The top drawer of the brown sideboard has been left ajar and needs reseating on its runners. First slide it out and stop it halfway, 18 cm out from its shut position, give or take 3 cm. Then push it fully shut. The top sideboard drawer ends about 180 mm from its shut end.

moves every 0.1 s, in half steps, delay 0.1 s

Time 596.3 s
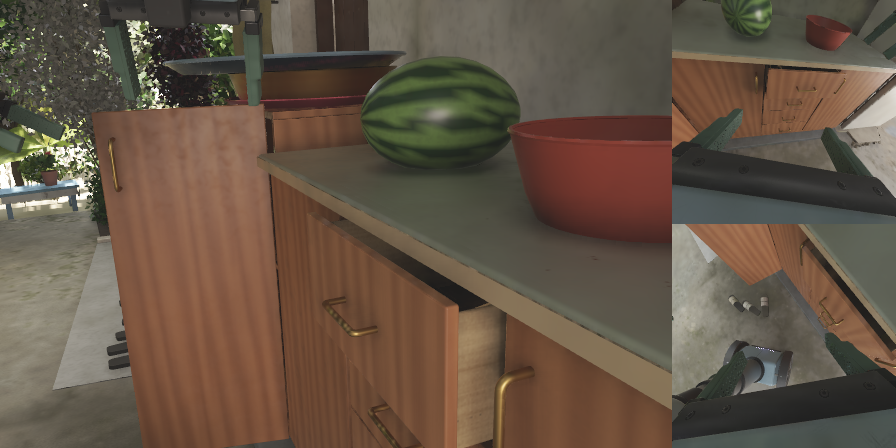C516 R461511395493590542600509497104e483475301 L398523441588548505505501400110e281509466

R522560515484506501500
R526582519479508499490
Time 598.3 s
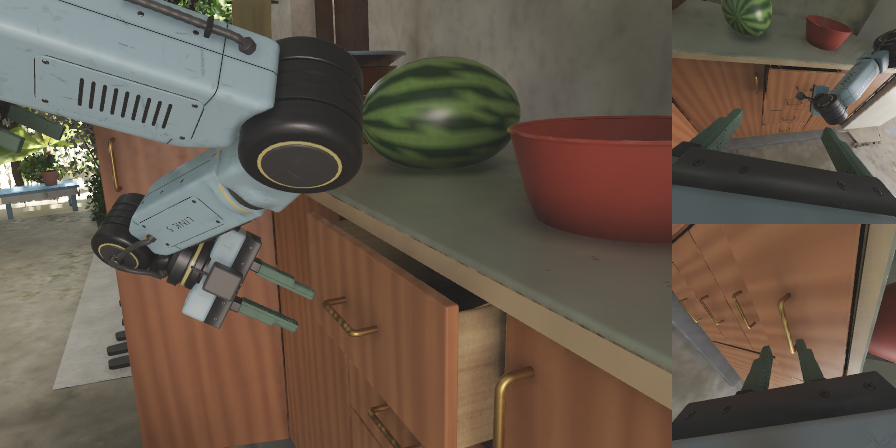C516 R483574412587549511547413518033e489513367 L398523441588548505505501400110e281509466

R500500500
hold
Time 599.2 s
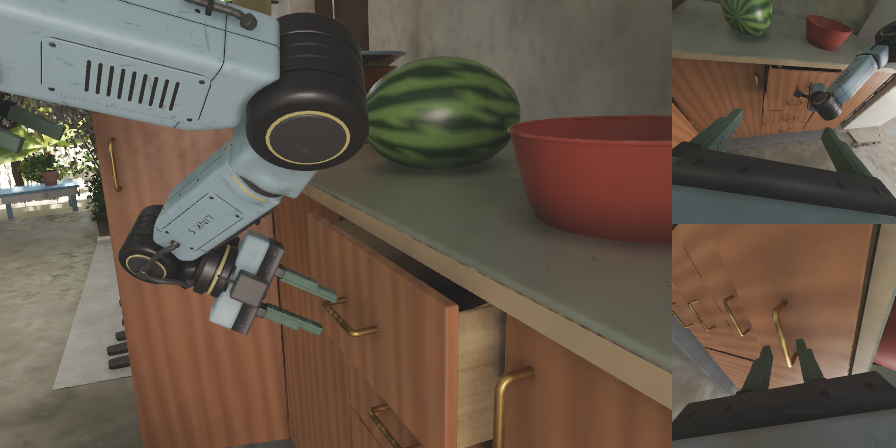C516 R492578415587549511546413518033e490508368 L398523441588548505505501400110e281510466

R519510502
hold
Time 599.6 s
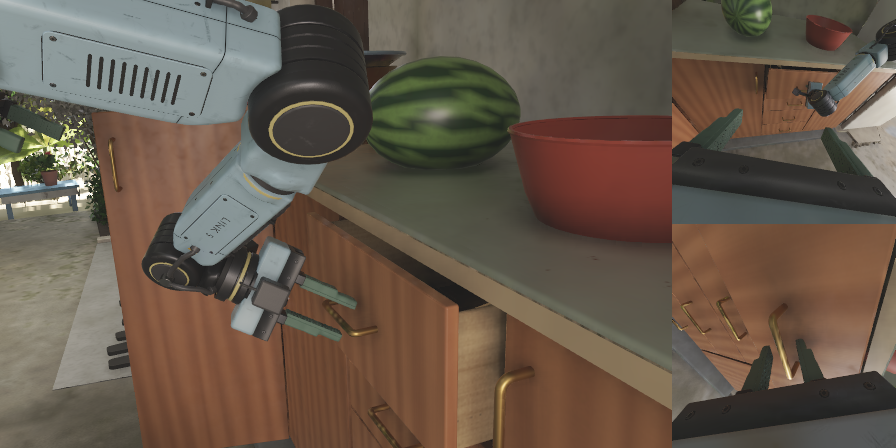C516 R496580415587549511547413518033e490508368 L398523441588548505505501400110e281510466

hold
hold
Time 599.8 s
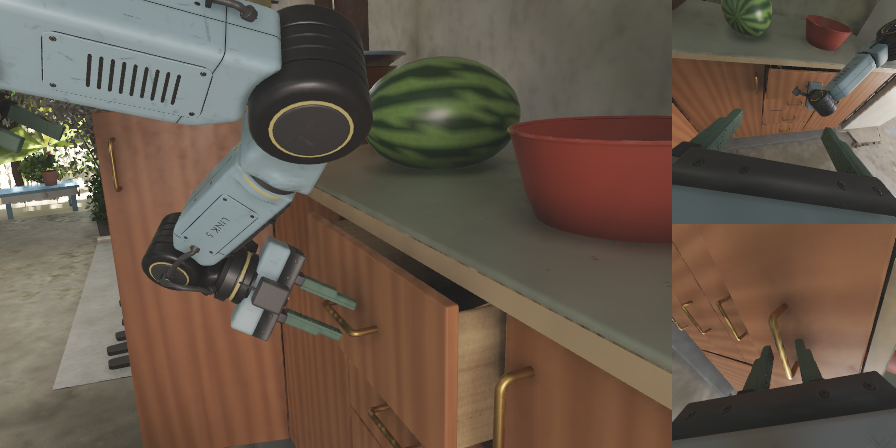C516 R496580415587549511547413518017e490508368 L398523441588548505505501400110e281510466

hold
hold
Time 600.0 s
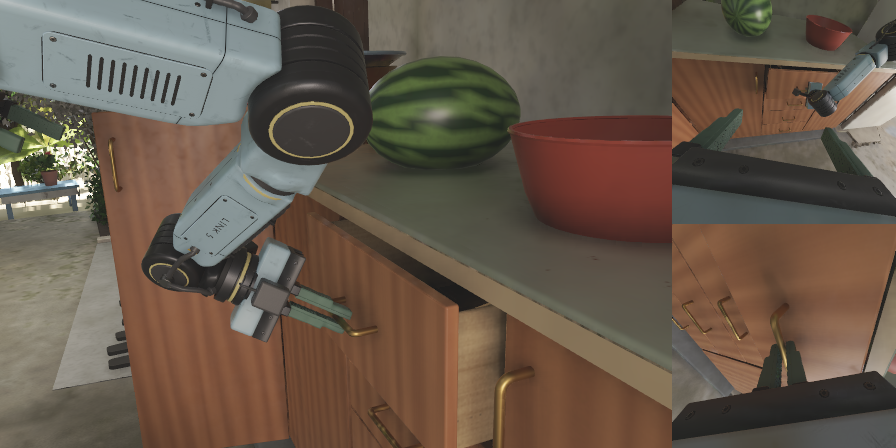C516 R495581415586549511547414518009e490508368 L398523441588548505505501400110e281510466

R493498497
R477498491
R451498481
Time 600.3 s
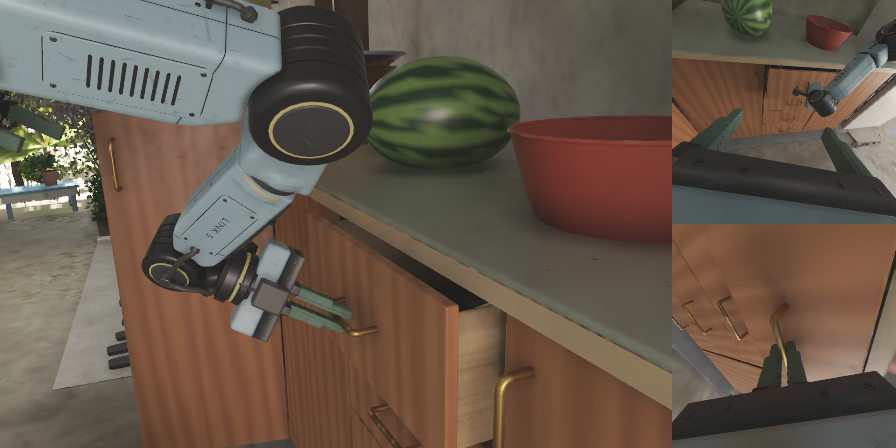C516 R495581415587549511547413518009e490508368 L398523441588548505505501400110e281510466

R424498473e485512533
R413498468e478506551
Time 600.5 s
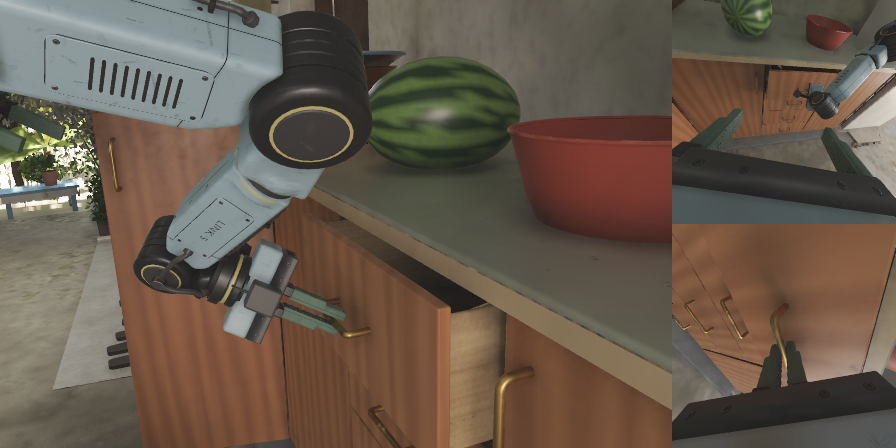C516 R490581413587549511546413518009e489510370 L398523441588548505505501400110e281509466

R411498469e470500568
R416500471e462488584
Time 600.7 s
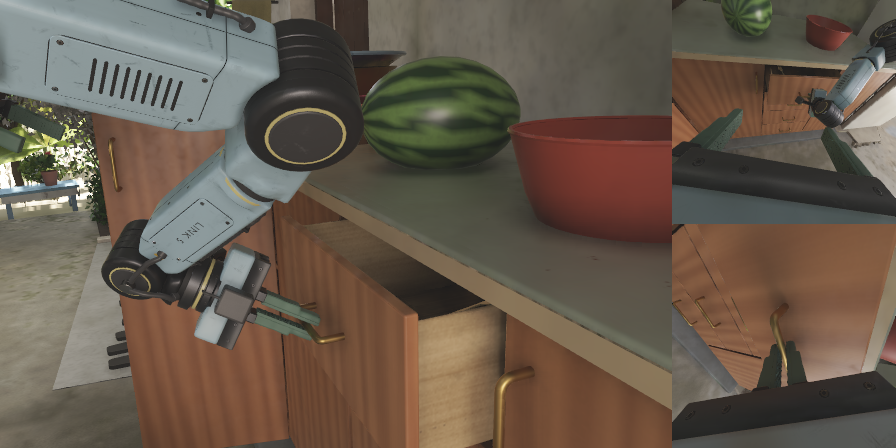C516 R482581410587548511546413517009e486510377 L398523441588548505505501400110e281509466

R426500474e454478593
R441498481e454482578
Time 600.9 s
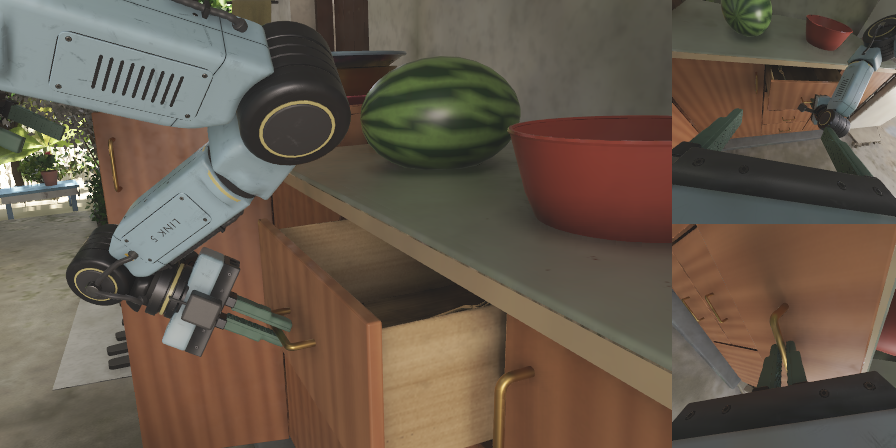C516 R474581407587548511546413517009e482507386 L398523441588548505505501400110e281510466

R458498487e463488555
R473498492499500502500e478492532
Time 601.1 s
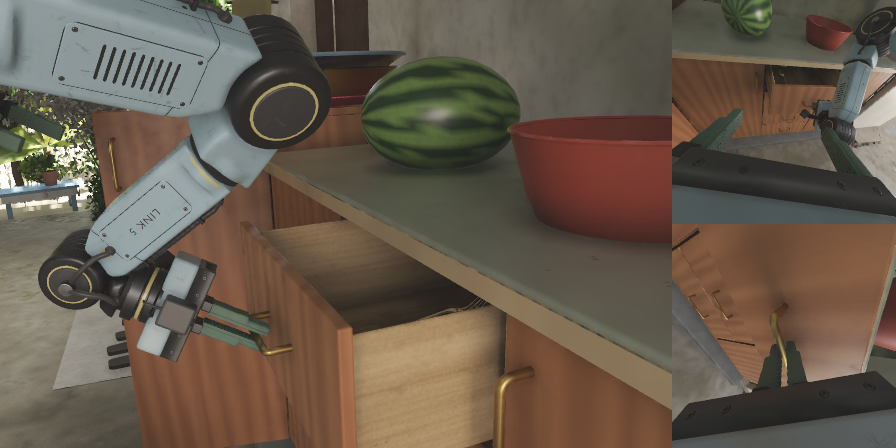C516 R469581405587548511546413518009e478506392 L398523441588548505505501400110e281510466

hold
hold
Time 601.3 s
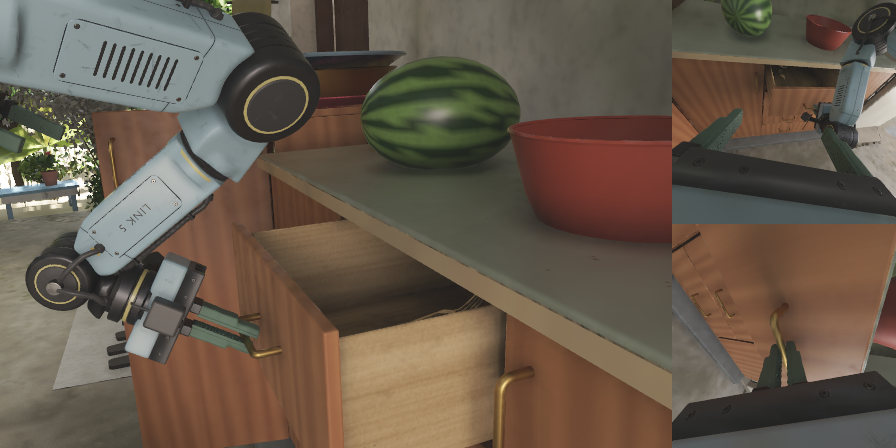C516 R468581404587548511546413518009e477506394 L398523441588548505505501400110e281510466

R489498499499500502517
hold
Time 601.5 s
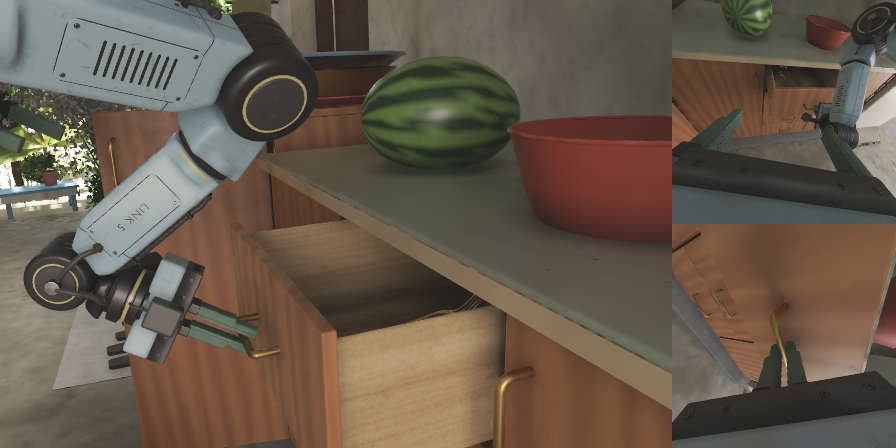C516 R468581404587548511546413518009e477506394 L398523441588548505505501400110e281510466

hold
R501502498500500500500
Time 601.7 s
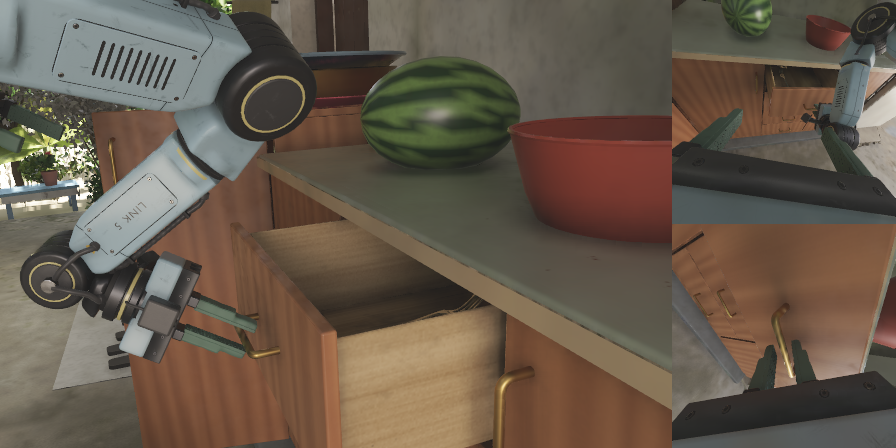C516 R466580404587549511547413518026e476506394 L398523441588548505505501400110e281510466

hold
R500500500
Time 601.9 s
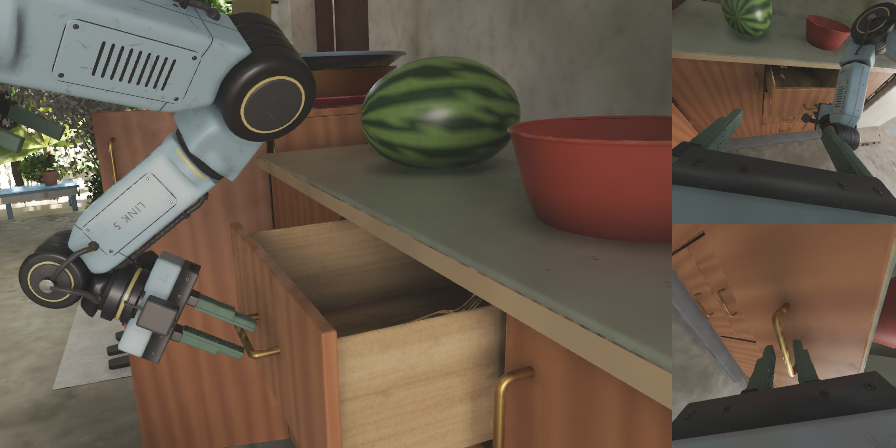C516 R467580404587549511547413518026e477506394 L398523441588548505505501400110e281510466

hold
hold
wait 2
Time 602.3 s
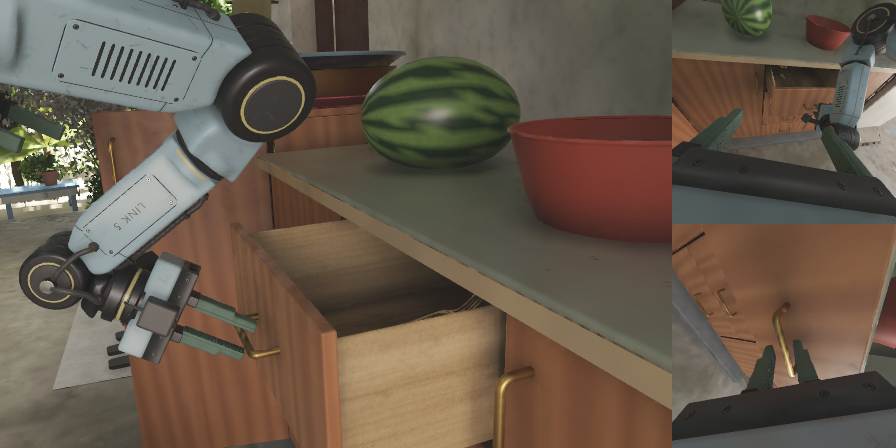C516 R467580404587549511547413518026e476506394 L398523441588548505505501400110e281510466

hold
R502500501
R514500504
R529500509
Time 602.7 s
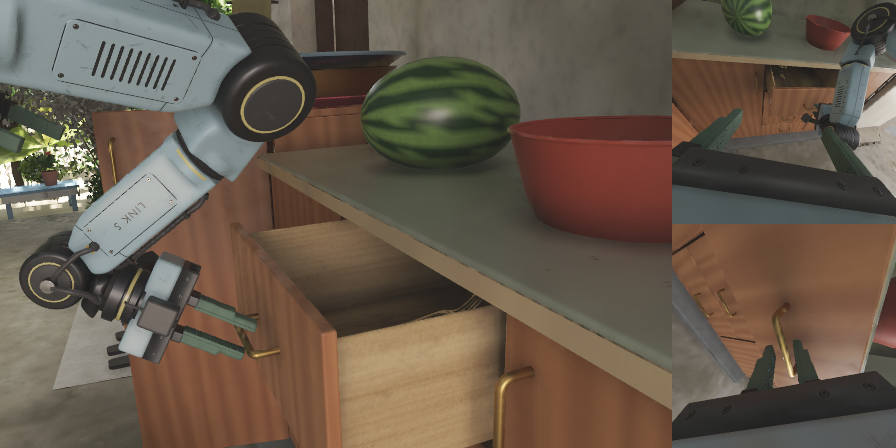C516 R467580404587549511547413518026e477506394 L398523441588548505505501400110e281510466

R551500518
R571498527
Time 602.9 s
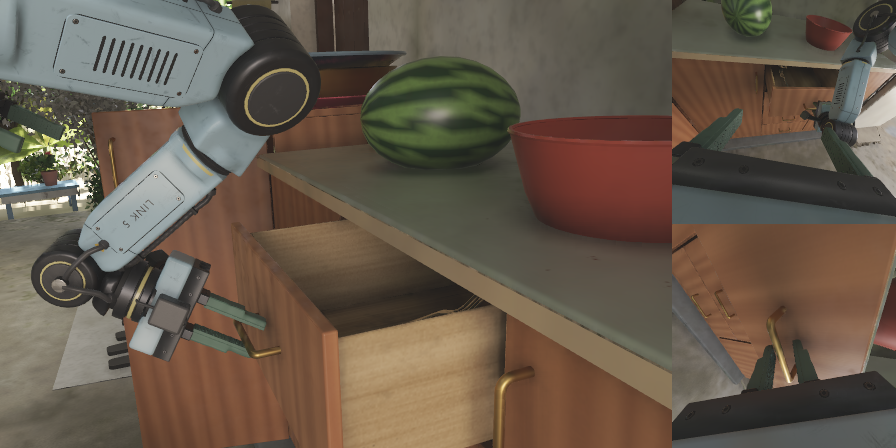C516 R471580406586549511547414518025e479503392 L398523441588548505505501400110e281510466

R588500533
R590498534
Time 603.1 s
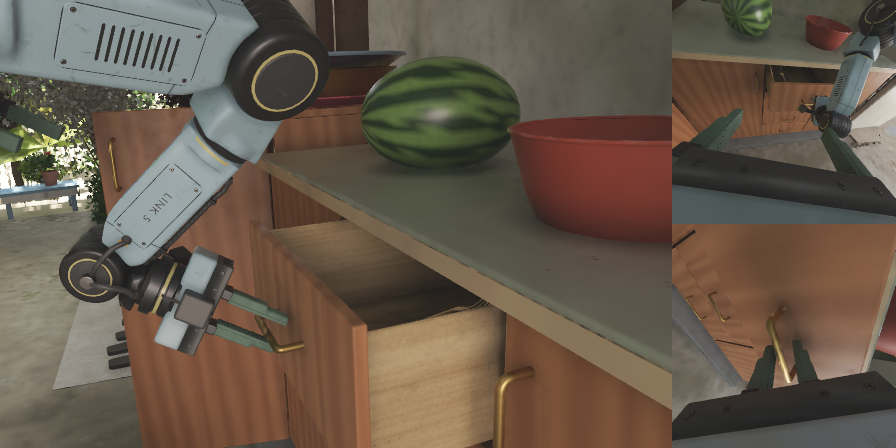C516 R480580409586549511547414518025e482499389 L398523441588548505505501400110e281510466

R587498532
R587498532e527486457
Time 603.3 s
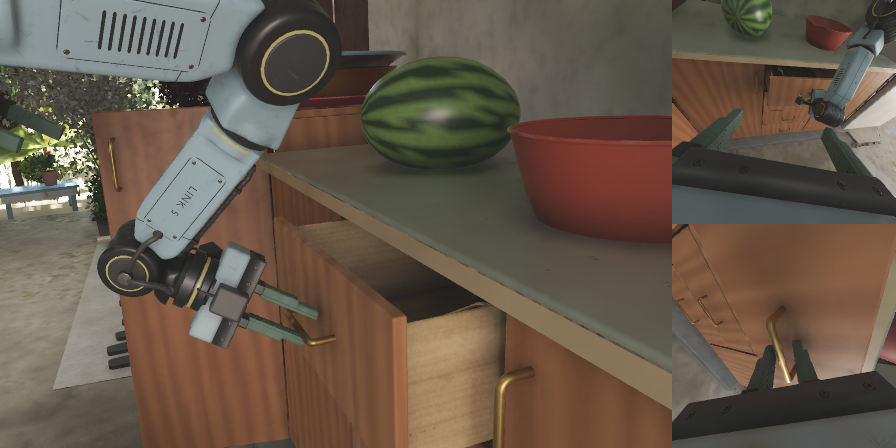C516 R488580412586549511547414518025e484496386 L398523441588548505505501400110e281510466

R588498533e532502442
R587498532e527512442
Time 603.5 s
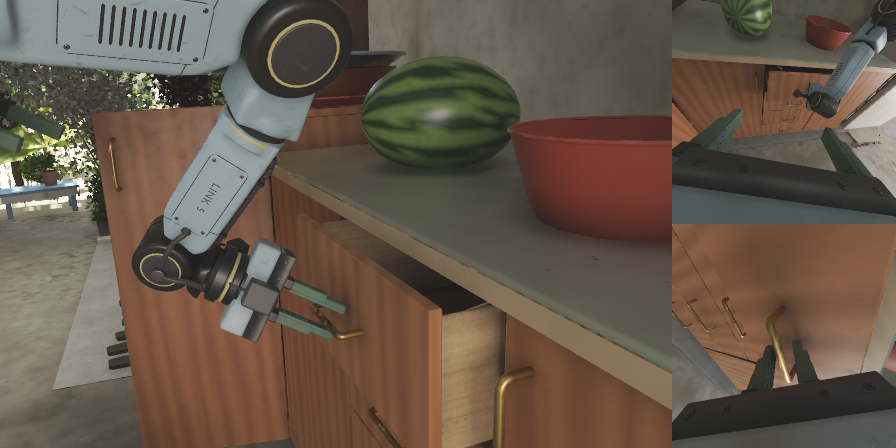C516 R497580416586550511547414518025e487496380 L398523441588548505505501400110e281510466

R579498529e520512454
R568498524e513508468
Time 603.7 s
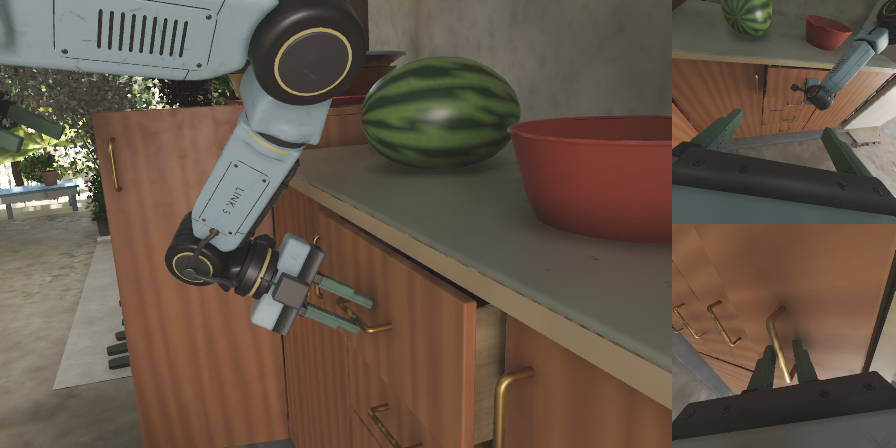C516 R505580419586550511547414518025e490497375 L398523441588548505505501400110e281509466

R553498519e509508477
R539498512e505508485
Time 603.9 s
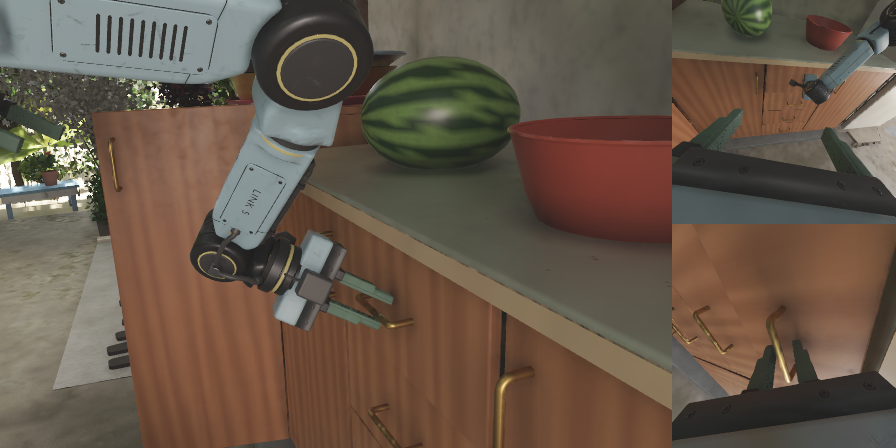C516 R510580421586549511547414518025e491498373 L398523441588548505505501400110e281510466

R523498507e503506488
R518498504
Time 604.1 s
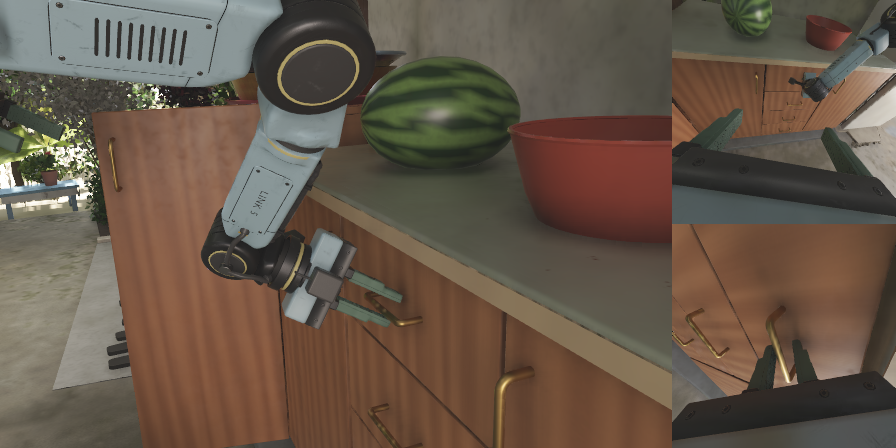C516 R511580421586550511547414519024e491499372 L398523441588548505505501400110e281510466

hold
hold
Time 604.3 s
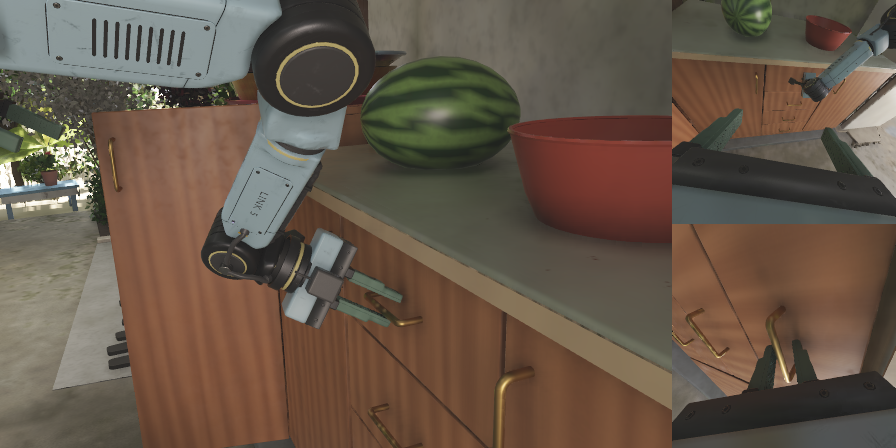C516 R511580421586550511547414519024e491499372 L398523441588548505505501400110e281510466

R499488502
R476478500501502498518
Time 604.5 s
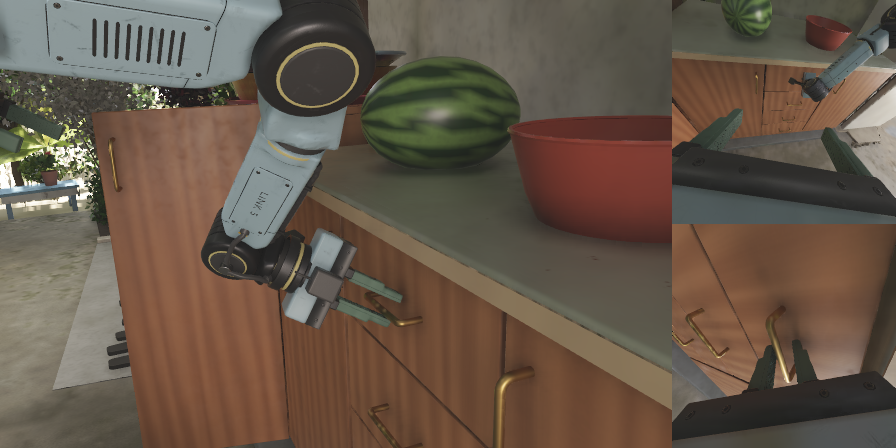C516 R511580421586549511547414518025e491498372 L398523441588548505505501400110e281510466

R441468494
R412462485500500500537
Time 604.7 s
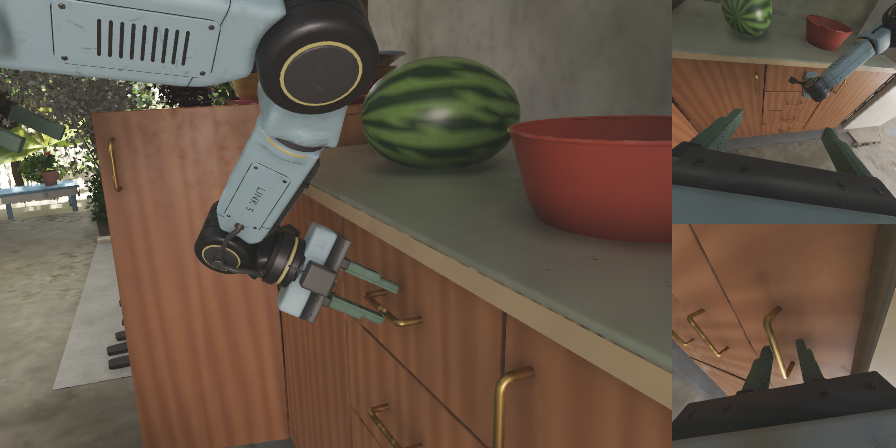C516 R507577421587549511547413518040e491498372 L398523441588548505505501400110e281510466

R402460482
R403464480500502500540
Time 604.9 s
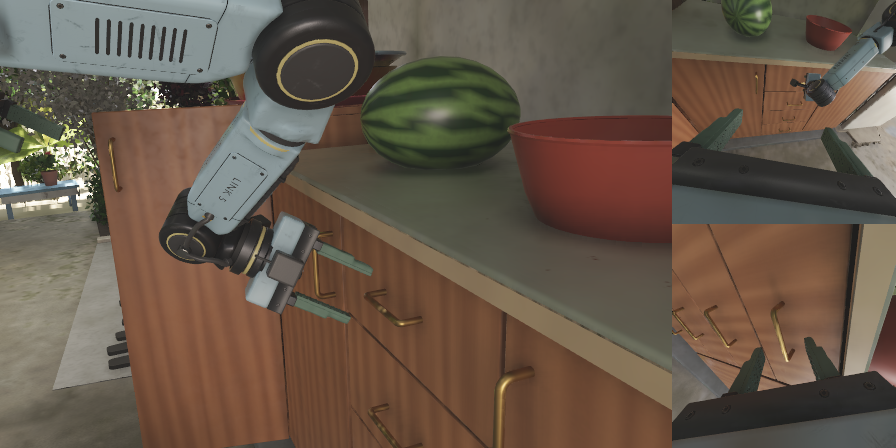C516 R495572419586549511547414518070e490497374 L398523441588548505505501400110e281510466

R406468479500502500528
R414472481500500500526e479500545
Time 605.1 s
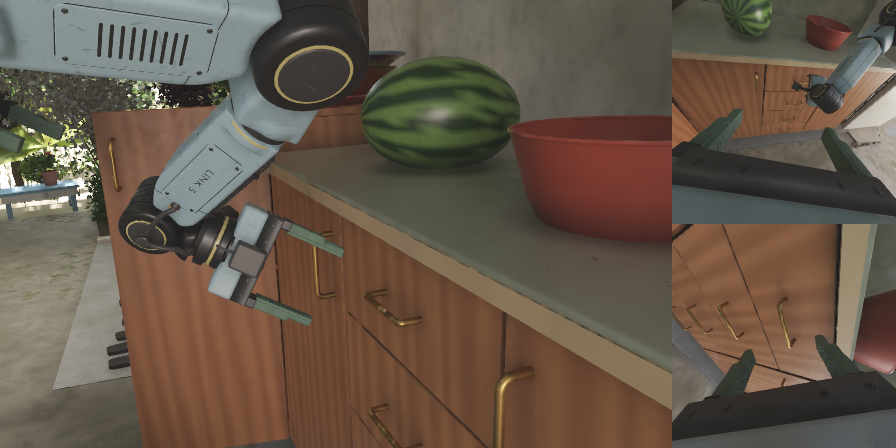C516 R484568416586549511547414518098e489498377 L398523441588548505505501400110e281510466

R432480485e470484559
R454488489e472474555
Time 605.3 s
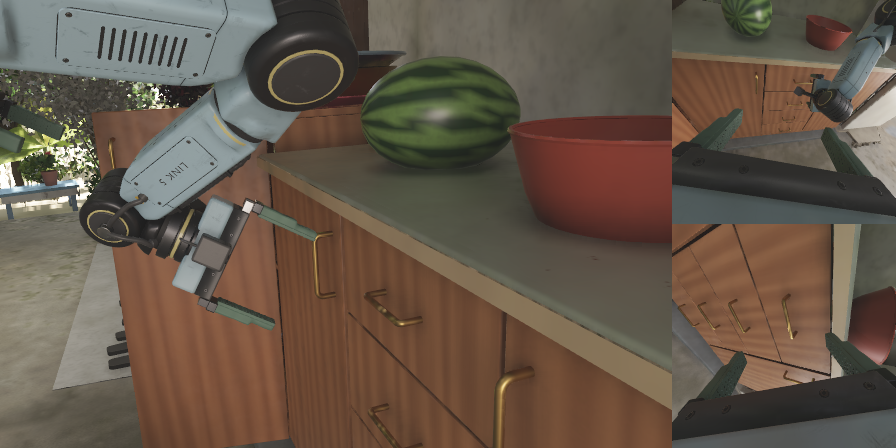C516 R477566415586549511547414518110e486497383 L398523441588548505505501400110e281509466

R477494493e479484534
R493498497
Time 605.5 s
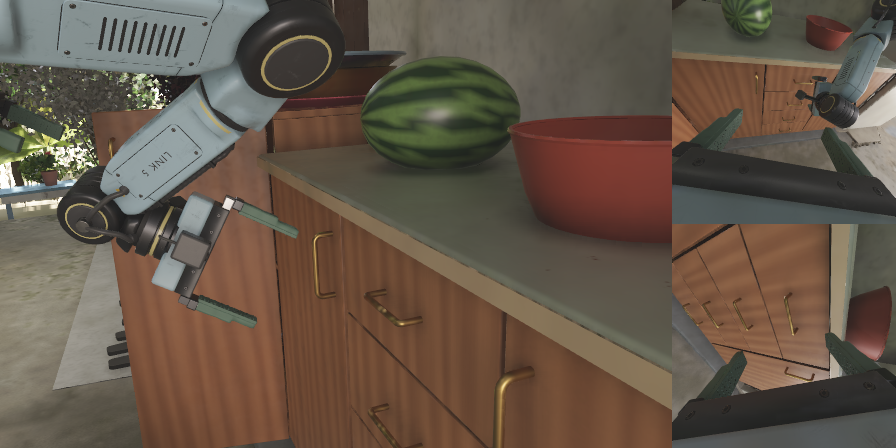C516 R474565414586549511547413518110e484494387 L398523441588548505505501400110e281509466

hold
hold
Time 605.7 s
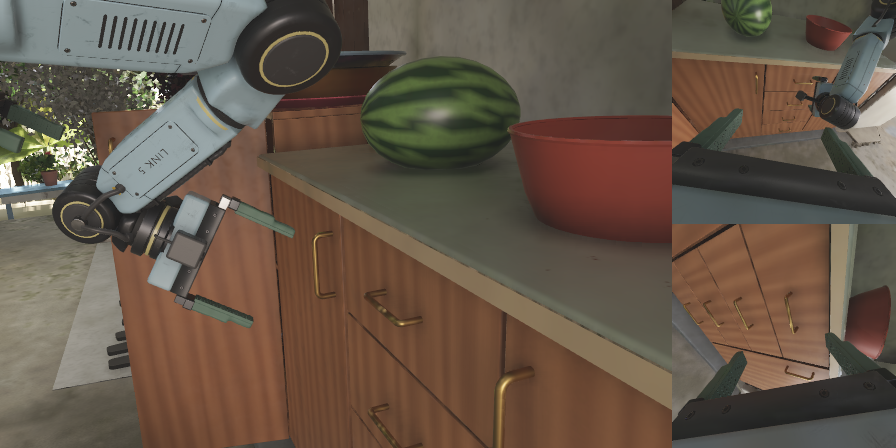C516 R474565414586549511547414518110e483494387 L398523441588548505505501400110e281509466

hold
hold
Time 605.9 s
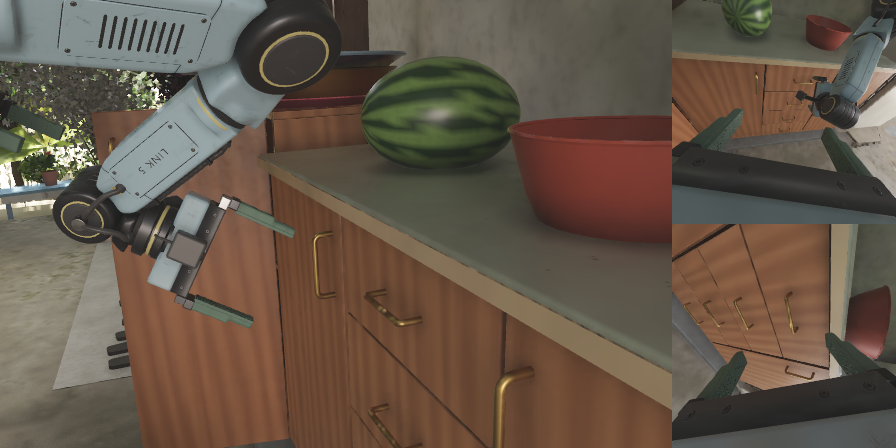C516 R474565414586549511547414518110e483494387 L398523441588548505505501400110e281509466

hold
hold
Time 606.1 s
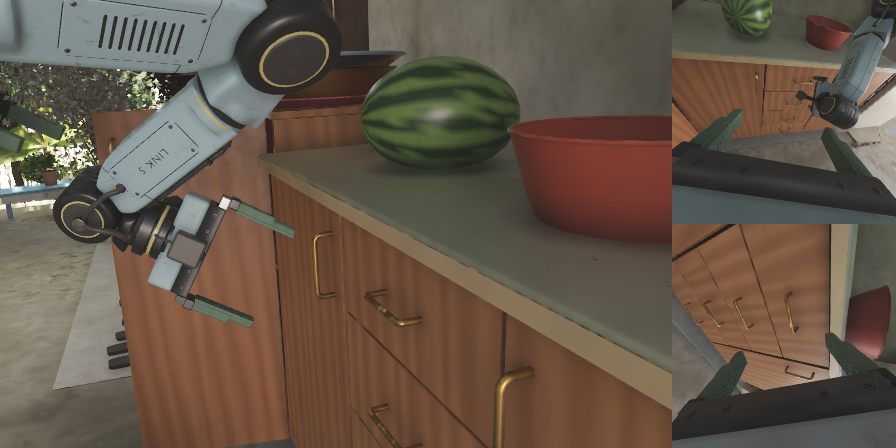C516 R474565414586549511547414518110e484494387 L398523441588548505505501400110e281509466

hold
hold
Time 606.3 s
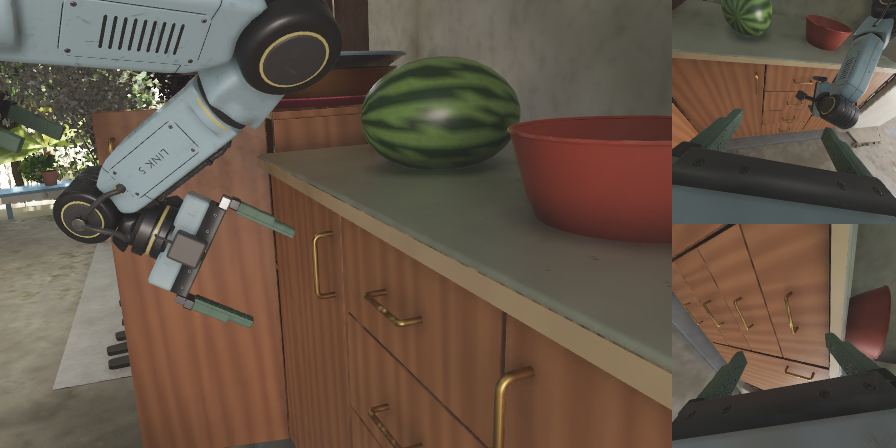C516 R474565414586549511547414518110e484494387 L398523441588548505505501400110e281509466

done
